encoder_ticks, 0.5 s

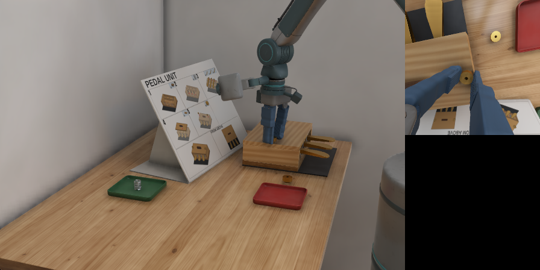R joints -63 41 102 0 36 -3, 287 497 93, 1 2 -100, -91 41 0, 24. Torso joints 253. Base. Camera -1160 123 561, 89 35 -30, 38 -93 2
1334,2514,3211,2048,2453,2014,24,253,0,0,2048

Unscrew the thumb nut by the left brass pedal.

1341,2505,3230,2041,2453,1234,14,253,0,0,2048
